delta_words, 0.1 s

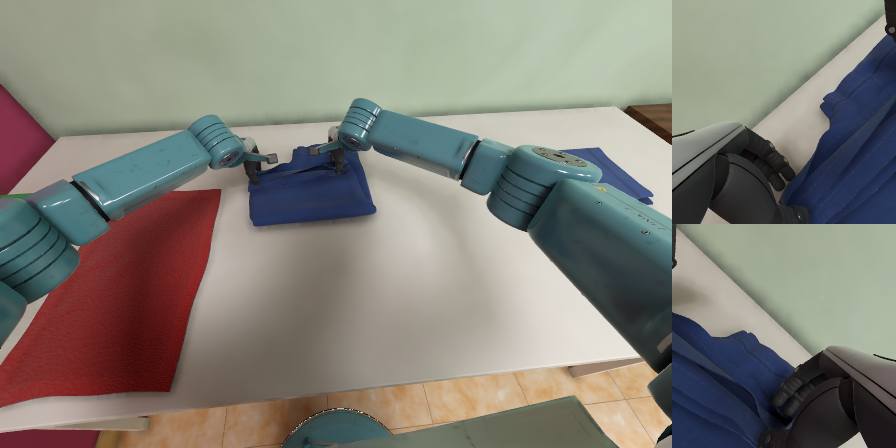R 1 444 547, -6 99 10, -16 -11 98, 27, tips 15 26 124, 21 67 125, 4 68 125. L -201 450 511, 2 99 12, 16 12 -98, 28, tips 15 -25 124, 21 -68 125, 4 -68 125. Base. Head -10 52. Camera 1288, 0 79 62, 100 0 0

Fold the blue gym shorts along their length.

R up 3 tipaway 3 open 10t500493500i500507500m500507500 L up 3 tipaway 2 open 10t500507500i500494500m500493500 B500500500
